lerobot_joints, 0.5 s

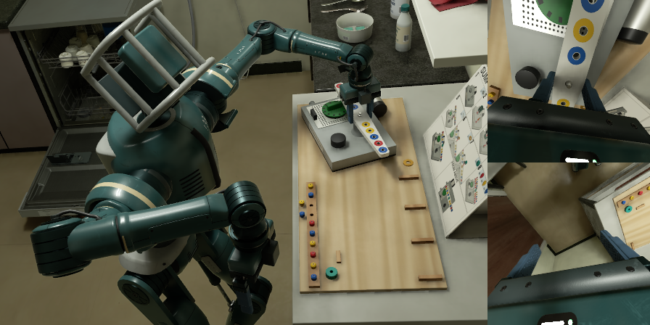R joints -17 131 34 108 -50 87 -144, 382 -292 338, 0 0 -100, 0 100 0, 110. L joints 83 87 -88 95 -91 85 133, 386 517 111, 0 0 -100, 82 58 0, 49. Torso joints 440. Base. Camera 709 -885 1236, -35 66 -66, 92 36 -13
{"right_j1.pos": -17.1, "right_j2.pos": 131.4, "right_j3.pos": 33.8, "right_j4.pos": 107.9, "right_j5.pos": -49.5, "right_j6.pos": 87.3, "right_j7.pos": -144.4, "right_grip.pos": 100, "left_j1.pos": 83.0, "left_j2.pos": 86.7, "left_j3.pos": -87.9, "left_j4.pos": 94.6, "left_j5.pos": -90.9, "left_j6.pos": 85.2, "left_j7.pos": 133.2, "left_grip.pos": 44, "t1.pos": 439.6, "forward.pos": 0.0, "left.pos": 0.0, "turn_left.pos": 0.0}

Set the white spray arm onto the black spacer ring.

{"right_j1.pos": -17.1, "right_j2.pos": 131.3, "right_j3.pos": 33.8, "right_j4.pos": 107.9, "right_j5.pos": -49.5, "right_j6.pos": 87.3, "right_j7.pos": -144.4, "right_grip.pos": 100, "left_j1.pos": 82.8, "left_j2.pos": 86.7, "left_j3.pos": -88.0, "left_j4.pos": 94.5, "left_j5.pos": -90.9, "left_j6.pos": 84.9, "left_j7.pos": 133.2, "left_grip.pos": 58, "t1.pos": 439.6, "forward.pos": -0.1, "left.pos": 0.1, "turn_left.pos": 0.0}
